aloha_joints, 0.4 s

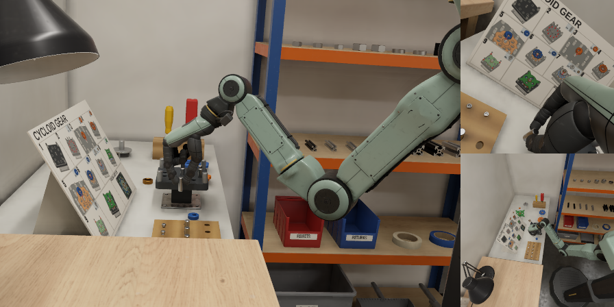R joints -43 29 105 15 -100 -18, 470 465 114, 0 0 -100, 37 93 0, 0, tips 19 42 148, 22 67 150, 8 53 77, -13 50 69. Torso joints 538. Base. Camera -629 715 487, 91 -31 -26, -31 -95 7
[-0.755, 0.500, 1.840, 0.266, -1.739, -0.312, 0.00, 0.019, 0.042, 0.148, 0.022, 0.067, 0.150, 0.008, 0.053, 0.077, -0.013, 0.050, 0.069, 0.538, 0.000, 0.000, 0.000]

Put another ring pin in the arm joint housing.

[-0.657, 0.695, 1.583, 0.317, -1.697, -0.401, 0.00, 0.022, 0.055, 0.144, 0.024, 0.055, 0.146, 0.008, 0.053, 0.076, -0.013, 0.052, 0.068, 0.538, 0.000, 0.000, 0.000]
